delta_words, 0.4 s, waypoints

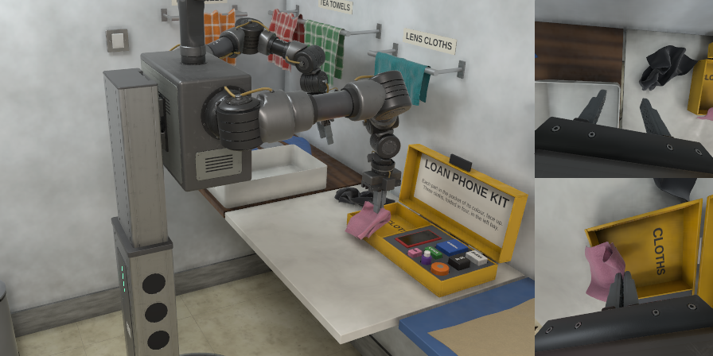R 341 772 1577, -1 100 -1, 90 1 44, 3. L 211 667 1920, 25 97 7, 28 0 -96, 60. Base. Camera 1648, 0 39 92, 100 -1 0

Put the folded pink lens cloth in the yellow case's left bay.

R right 33 down 31 away 17 tipaway 0 open 3 L right 0 B500500500
